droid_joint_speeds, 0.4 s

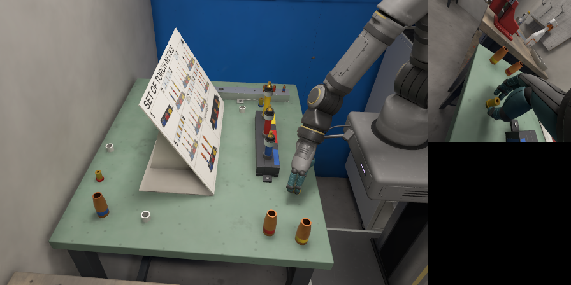R joints -36 13 -18 141 98 28 -132, 350 175 25, 0 0 -100, 51 86 0, 25, tips 13 21 104, 20 59 105, 5 59 105. Torso joints 568. Base. Camera 515 743 627, 6 -76 -64, -100 -8 0

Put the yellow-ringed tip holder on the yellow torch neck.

[0.00, 0.00, 0.00, 0.00, 0.00, 0.00, 0.00, 0.83, 0.000, 0.014, 0.000, 0.000, -0.021, 0.000, 0.000, -0.017, 0.000, 0.000, 0.000, 0.000, 0.000]
